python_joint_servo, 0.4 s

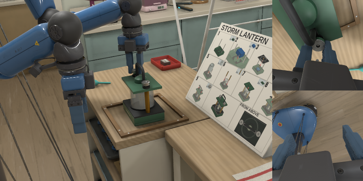R joints 27 -13 128 0 -114 -27, 311 -335 160, 1 0 -100, 0 -100 0, 94. L joints -28 16 91 0 -108 -85, 480 6 145, 0 0 -100, -93 38 0, 24. Torso joints 841. Base. Camera 404 -1067 539, 6 91 -40, 99 -10 -8
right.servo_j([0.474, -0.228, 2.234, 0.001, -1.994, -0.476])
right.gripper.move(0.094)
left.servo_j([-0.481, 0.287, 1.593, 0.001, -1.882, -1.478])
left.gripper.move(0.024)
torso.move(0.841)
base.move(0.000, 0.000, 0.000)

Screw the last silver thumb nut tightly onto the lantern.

left.servo_j([-0.483, 0.290, 1.588, -0.006, -1.880, -1.550])
left.gripper.move(0.035)
